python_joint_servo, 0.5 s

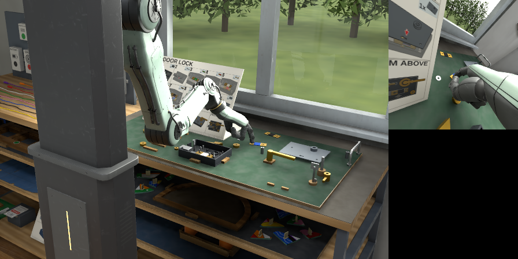R joints -11 18 84 -33 -83 60, 669 12 25, 1 -1 -100, 64 -77 1, 0, tips 42 93 114, 37 132 145, 7 48 77, -13 45 71. Torso joints 732. Base. Camera -800 -758 735, 78 51 -37, 55 -83 1
arm.servo_j([-0.192, 0.313, 1.459, -0.572, -1.441, 1.053])
arm.gripper.move(0.000)
arm.move_thumb(0.042, 0.093, 0.114)
arm.move_index(0.037, 0.132, 0.145)
arm.move_middle(0.007, 0.048, 0.077)
arm.move_ring(-0.013, 0.045, 0.071)
torso.move(0.732)
base.move(0.000, 0.000, 0.000)

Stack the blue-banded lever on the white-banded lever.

arm.servo_j([-0.206, 0.301, 1.490, -0.570, -1.470, 1.052])
arm.move_index(0.037, 0.130, 0.145)
arm.move_middle(0.007, 0.048, 0.078)
arm.move_ring(-0.013, 0.046, 0.071)
